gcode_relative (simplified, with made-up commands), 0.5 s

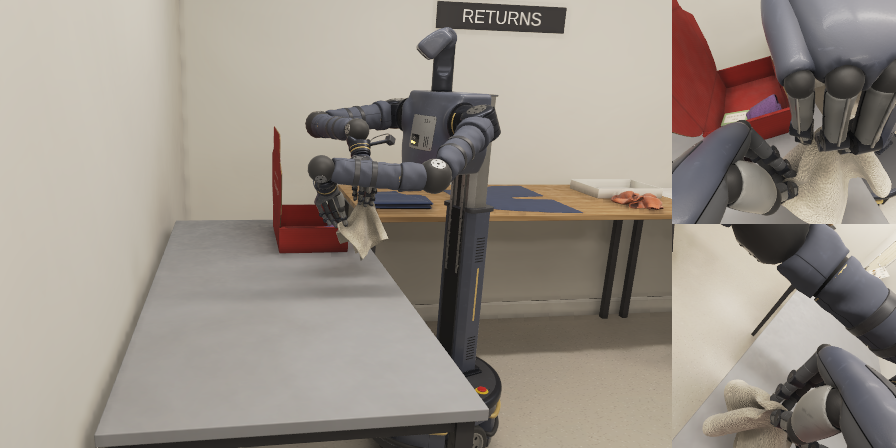R 445 191 214, 0 0 -100, 27 96 0, 3, tips 12 33 125, 21 51 126, 3 52 127, -13 47 122, -28 49 109. L 516 172 157, -40 11 -91, 27 96 0, 0, tips 14 -37 125, 19 -52 126, 4 -50 125, -12 -47 121, -27 -49 109. Base. Camera 1369 1626 586, -48 -84 -25, -87 49 3

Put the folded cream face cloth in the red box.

T1 G91 G1 X-2.0 Y-2.1 Z-1.4 A0.0 B0.0 C0.0 S0.1
T1 M100 (middle) 0.3 -1.0 -0.2
T2 G91 G1 X-4.9 Y-1.7 Z-4.9 A0.6 B2.0 C0.0 S0.0
